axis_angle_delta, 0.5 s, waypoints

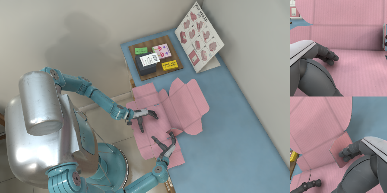R 498 -98 81, -7 98 -19, 91 -1 -40, 96, tips 15 -12 123, 21 106 124, 4 107 125. L 458 11 23, 28 -56 -78, -90 -43 -1, 96, tips 15 12 123, 21 -105 124, 4 -106 125. Base. Camera 329 -442 1354, 11 43 -90, 94 -33 -4

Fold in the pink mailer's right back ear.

right position: 1.0 1.8 -0.6; rotation: 0.22 -0.21 0.95 0.9; gripper: 9.6; thumb: 0.0 0.1 0.1; index: 0.0 0.0 0.0; middle: -0.1 -0.1 0.0
left position: -0.3 0.4 -1.0; rotation: -0.25 0.84 -0.47 7.5; gripper: 9.6; thumb: 0.0 -0.1 0.0; index: 0.0 0.0 0.0; middle: -0.7 0.6 0.2
base: 0.0 0.0 0.0
